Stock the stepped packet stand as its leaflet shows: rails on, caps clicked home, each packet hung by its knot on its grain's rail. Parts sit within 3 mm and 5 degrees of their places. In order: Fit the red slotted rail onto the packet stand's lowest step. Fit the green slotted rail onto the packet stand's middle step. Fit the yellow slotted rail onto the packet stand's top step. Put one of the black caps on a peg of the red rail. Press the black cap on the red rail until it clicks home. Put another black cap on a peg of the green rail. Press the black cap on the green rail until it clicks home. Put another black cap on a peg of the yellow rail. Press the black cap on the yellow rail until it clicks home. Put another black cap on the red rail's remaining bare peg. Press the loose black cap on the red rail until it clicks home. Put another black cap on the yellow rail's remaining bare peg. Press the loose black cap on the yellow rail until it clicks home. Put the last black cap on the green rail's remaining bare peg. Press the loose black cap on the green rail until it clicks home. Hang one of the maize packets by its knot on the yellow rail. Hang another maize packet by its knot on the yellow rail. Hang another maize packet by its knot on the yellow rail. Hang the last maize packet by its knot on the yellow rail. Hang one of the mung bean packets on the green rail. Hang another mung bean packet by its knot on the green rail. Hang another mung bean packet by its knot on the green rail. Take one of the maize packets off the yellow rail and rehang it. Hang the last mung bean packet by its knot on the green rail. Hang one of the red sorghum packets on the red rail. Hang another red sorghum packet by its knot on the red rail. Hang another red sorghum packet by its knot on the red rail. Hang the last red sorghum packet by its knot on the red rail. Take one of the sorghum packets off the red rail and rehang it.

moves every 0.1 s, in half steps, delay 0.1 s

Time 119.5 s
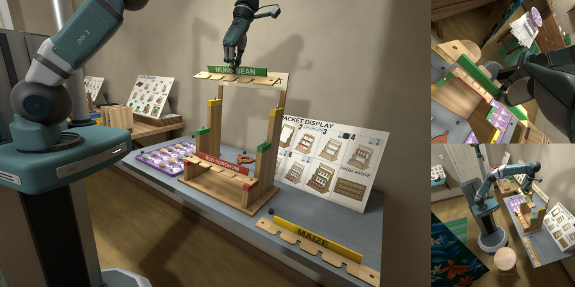C519 R515496431507594535436531430000t516539624i517555625m507545563e446454399

hold
B499500507
B496500523
B492500541
R496498504 B489500553
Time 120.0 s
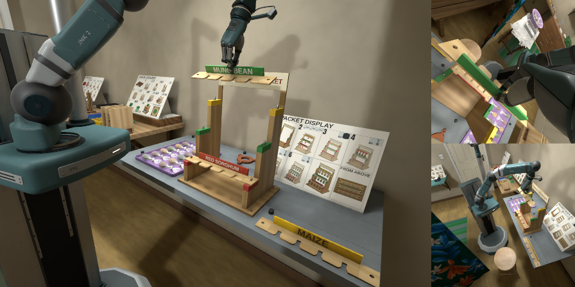C519 R512496437506593535439531427000t516539624i517555625m507545563e445454401

R496498504 B489499556
B491500551
B493500536
B497500516
R503498494
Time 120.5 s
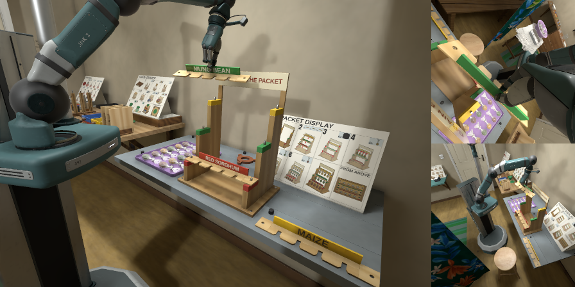C519 R496496460500594535453531417000t516539624i517555625m507545563e436454414

R506500494
hold
hold
hold
hold
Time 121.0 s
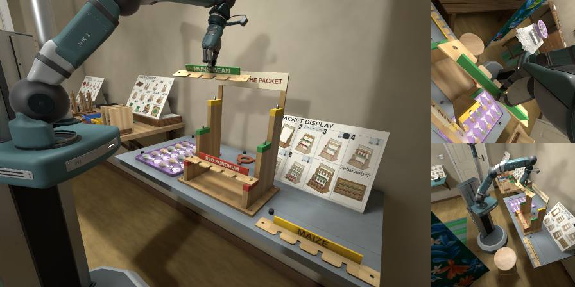C519 R496496459500594535453531418000t516539624i517555625m507545563e436454414

R509508489499504501500t501510497
R517520477497508503500
R527540462497512503500
R533558451497514503500
R540576449499516501500
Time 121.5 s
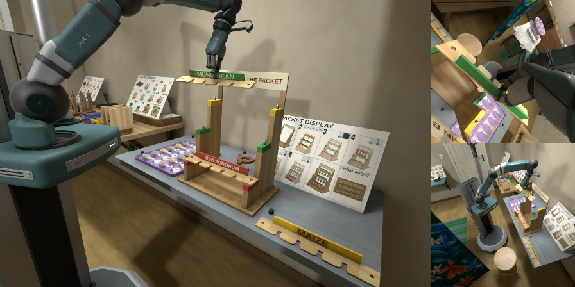C519 R501503453500594534446529421000t516539624i517555625m507545563e438454412

R544590454500518497500
R545596461500516497500
R543596466500514497500
R538594482501510496500
R533586499501506496500
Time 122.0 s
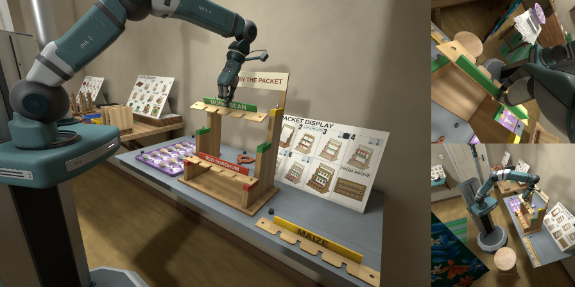C519 R513528441506594533436529429000t516539624i517555625m507545563e445458408

R523566509501504496500
R514544509
R504520504
R500504503
hold
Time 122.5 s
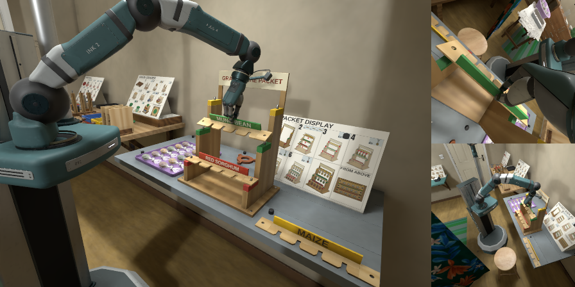C519 R518541442509594533435531430000t516539624i517555625m507545563e450463409

hold
hold
hold
R499504499501498499500
R499512499503496497500
R499514499503496497500
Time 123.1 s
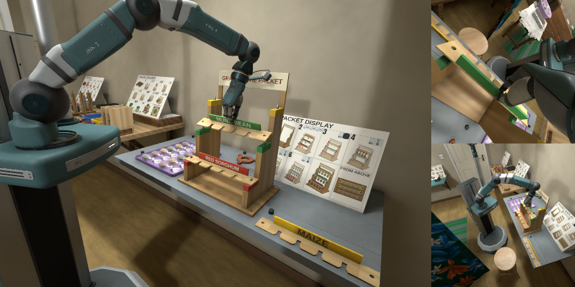C519 R518542442509594534436532430000t516539624i517555625m507545563e450463409

R500516500
R500512500
R500508500
R501504501
R504502504
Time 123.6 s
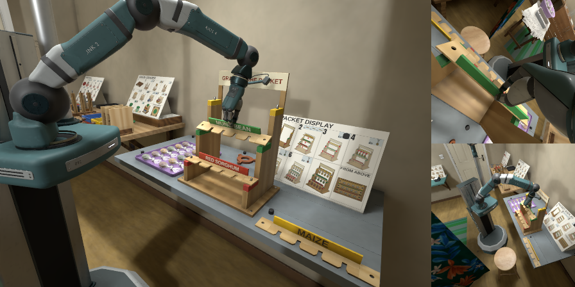C519 R518545442510593535437533429000t516539624i517555625m507545563e450463409

R507500507
R506500509
R503506506
R501510501
R500506497
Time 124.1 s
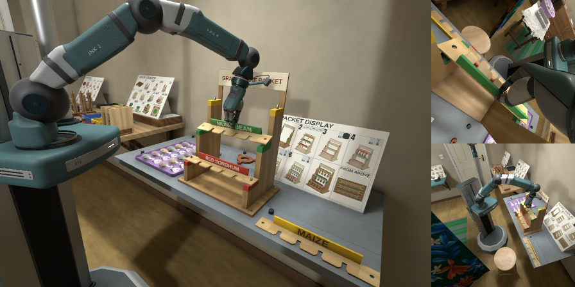C519 R519546444510593535437533429000t516539625i517555625m507545563e451465410

R497502494
R499498499
R501498501
hold
R501500501
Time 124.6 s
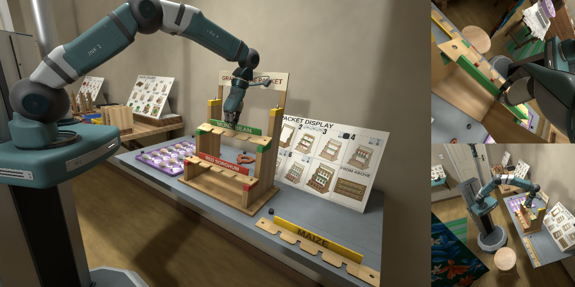C519 R519547444510593535437533429000t516539625i517555625m507545563e452465410

hold
hold
Rt501508497i501493498
Rt500503499i500498499
Rt500499500i500501500
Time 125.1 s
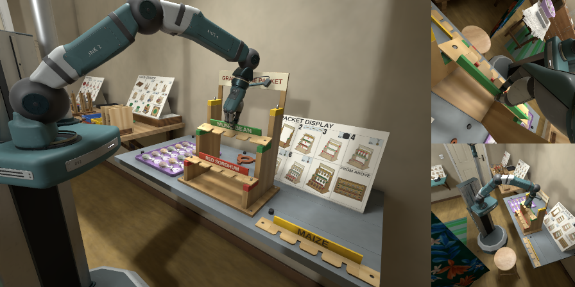C519 R519547444510593535437533429000t516539624i517555625m507545563e452465410

Rt500496500i500503500
Rt500495500i500505500
Rt500494500i499506500m500498503
Rt500495500i499503500m500499503
Rt500498500m500499508
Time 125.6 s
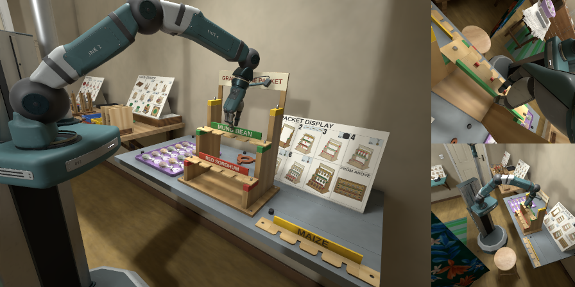C519 R519547444510593535437533429005t515533625i516561625m507544564e452465410

Rm500500505
R500506500t500501500
R503512503m500500502
R503516506m500500502
R504512507
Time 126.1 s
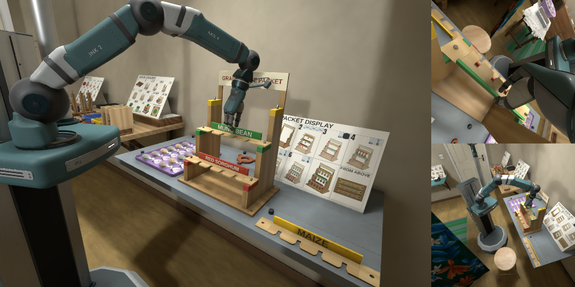C519 R520548444510593535437533429006t515532625i516561625m507543571e452466411

R503494503m500500502
R501472496m500500502
R500452483503498497500
R503444475507494493500t500496500i500505500m499500502
R504456470509494492500
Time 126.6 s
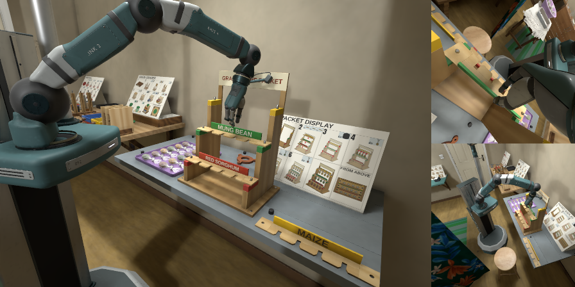C519 R520542443511592537439535429005t515532625i516561625m507543573e451464410

R504472473509494492500
R503488486i499502500
hold
R500500500500500500500
hold
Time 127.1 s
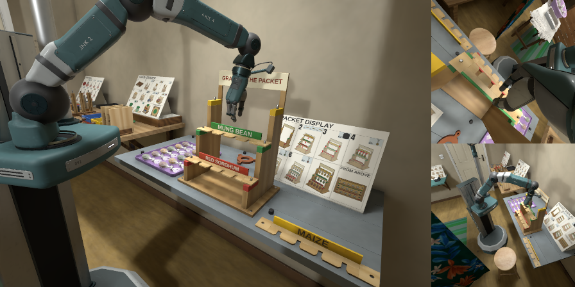C519 R521537438514590541443541429011t515528625i515566625m506543575e447458405

hold
B502500491
B504500476
B507500459
R501500496 B510500445
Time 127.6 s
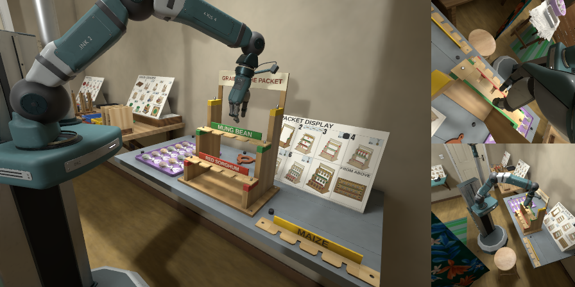C519 R525537432516590541440541431011t515528625i515566625m506543575e448458403

R501500496 B512499436
B512499432
B512499434
B511499440
B509500451
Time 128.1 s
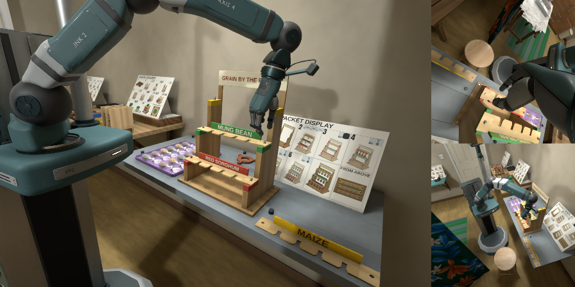C519 R538537393525590536425541448011t515528625i515566625m506543575e457458384

B506500466
B504500482
R499498504
R500500506
hold
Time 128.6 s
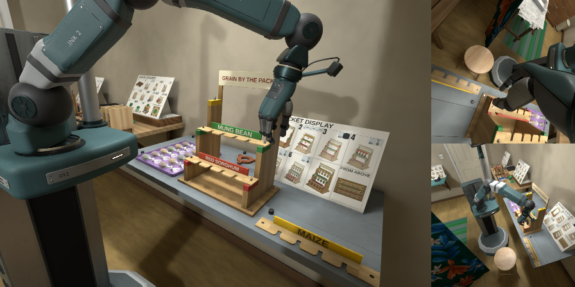C519 R540537378528590533421541455011t515528625i515566625m506543575e459458375

hold
hold
R511516494501498499500
R524536490503494497500
R541562482504490496500
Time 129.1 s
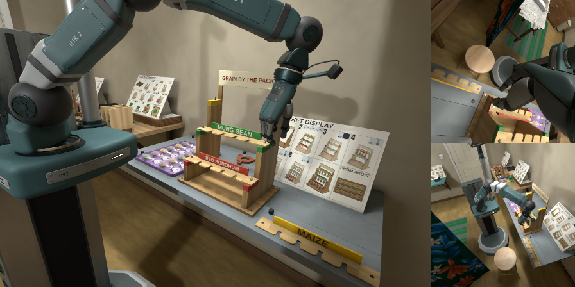C519 R542539378528590534422542454011t515528625i515566625m506543575e460459375

R552582479504486493500
R562598475504484490500
R565606472504482487500
R564610471504482487500
R561610471503482486500
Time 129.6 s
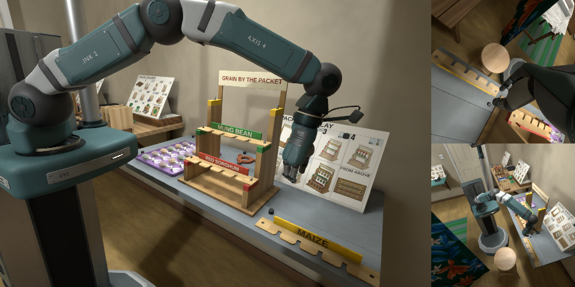C519 R557564372529586542433549445011t515528625i515566625m506543575e473475372

R557606469503482483500
R550594473502484484500
R537572480501488487500
R526550489500492492500
R514524494500496494500
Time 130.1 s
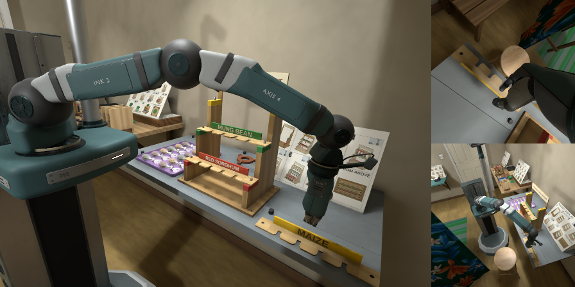C519 R570588366531582548447557437011t515528625i515566625m506543575e483497367

hold
hold
hold
R497514500t500501500
R497532500t500506499i500496499m500500499
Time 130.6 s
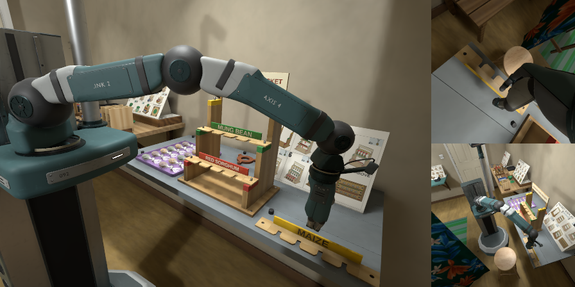C519 R571590365532581548449558437011t515528625i515566625m506543575e483500367

R499548501t500502500i500498500
R499554501t500504499i500497499
R497546500t500503500i500497500
R497532500500500497500t500504500m500500501
R499516501i500498501
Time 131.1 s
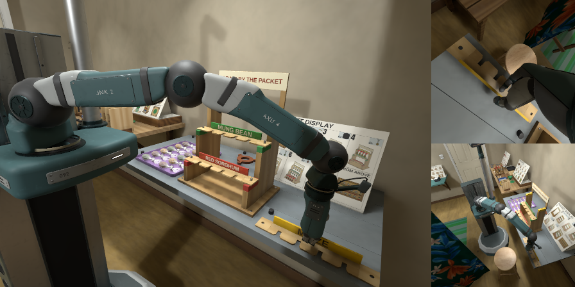C519 R571603366532581548449558437005t515533624i515562625m506543574e485507367

Rt499499500i500497500
Rt500498500i501496500
Ri501495500
hold
Ri500495500
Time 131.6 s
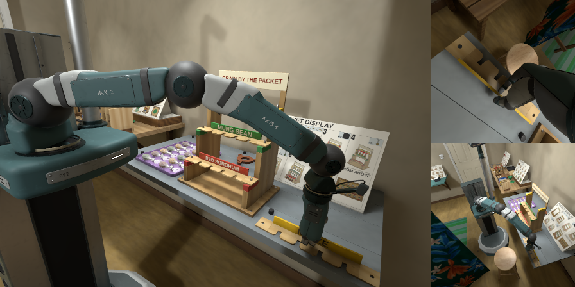C519 R571604366533581548449558436003t515532624i516558626m506543575e485507367

Rt500504499i500498499m500500499
Rt501508498i501494497m500500497
Rt501511497i502492496
Ri501493497m500500497
Rm500500497
